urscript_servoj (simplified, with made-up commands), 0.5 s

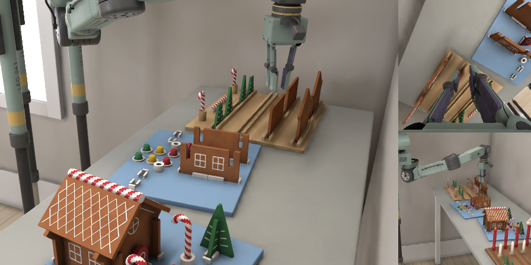R joints 44 110 -87 79 -71 97 92, 799 -23 171, 0 -1 -100, -82 -57 1, 20. Torso joints 619. Base. Camera 1005 -1017 474, -34 85 -40, 92 39 3
servoj([0.7619, 1.9200, -1.5132, 1.3750, -1.2440, 1.6995, 1.6020])
rq_move(212)
set_torso([0.619])
set_base([0.000, 0.000, 0.0000])

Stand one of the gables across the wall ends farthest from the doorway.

servoj([0.4746, 1.9428, -1.6256, 1.0869, -1.2182, 1.6941, 2.1746])
set_base([0.000, 0.000, -0.0001])
